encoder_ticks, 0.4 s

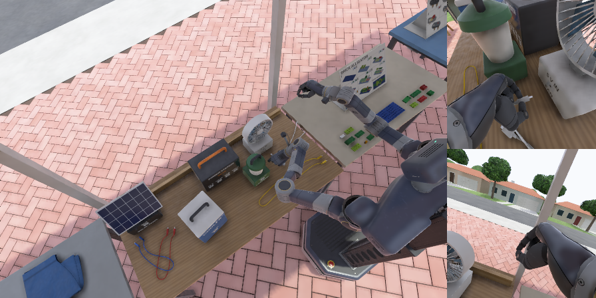R joints 13 71 -37 78 27 -63 39, 703 -43 368, 48 39 -78, 86 -3 51, 0, tips 16 41 122, 18 51 123, 6 44 73, -10 40 65, -21 39 59. L joints 23 73 -97 73 40 -94 157, 605 190 40, 44 -9 -90, 3 -99 11, 1, tips 18 -35 106, 18 -57 108, 6 -45 62, -10 -42 56, -22 -42 51. Torso joints 552. Base. Camera 92 682 1426, 47 -17 -87, -53 -84 -13
2191,2851,1632,2935,2353,1326,2494,0,16,41,122,18,51,123,6,44,73,-10,40,65,-21,39,59,2310,2879,948,2879,2499,984,3832,1,18,-35,106,18,-57,108,6,-45,62,-10,-42,56,-22,-42,51,552,0,0,2048

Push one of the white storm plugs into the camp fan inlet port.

2061,2894,1598,2787,2315,1443,2500,0,16,41,122,17,52,123,7,44,72,-10,40,65,-21,39,59,2310,2879,948,2880,2500,983,3832,0,19,-41,103,20,-51,104,6,-45,62,-10,-42,57,-22,-42,51,551,0,0,2048
